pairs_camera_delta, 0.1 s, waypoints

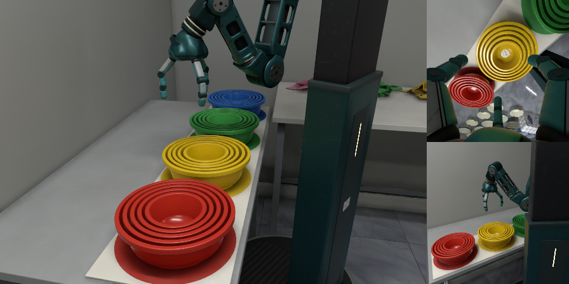R -62 -128 899, 1 91 41, 100 1 -3, 120, tips 0 -68 152, 59 34 152, -59 34 153. Base. Camera 495, -1 -91 -40

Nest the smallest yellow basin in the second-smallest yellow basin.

done
